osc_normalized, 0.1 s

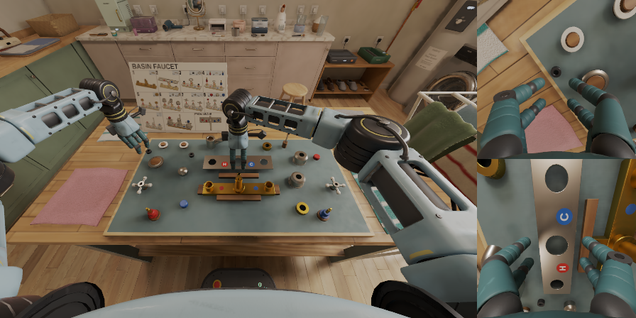R 515 0 70, -1 -1 -100, -100 0 1, 75, tips 19 -46 131, 19 46 132, -19 45 132, -19 -45 132. L 564 392 82, 0 0 -100, -55 -84 0, 34, tips 19 25 131, 19 -25 131, -19 -25 131, -19 25 131. Base. Head 0 51. Camera 131 2 536, 63 0 -78, 0 -100 0

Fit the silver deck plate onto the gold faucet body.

[0.003, 0.000, -0.034, 0.000, 0.000, 0.000, -0.35, 0.000, 0.000, 0.000, 0.000, 0.000, 0.000, 0.000, 0.000, 0.000, 0.000, 0.000, 0.000, 0.000, 0.000, 0.000, 0.000, 0.000, 0.000, 0.39, 0.000, 0.000, 0.000, 0.000, 0.000, 0.000, 0.000, 0.000, 0.000, 0.000, 0.000, 0.000, 0.000, 0.000, 0.000, 0.000, 0.000]
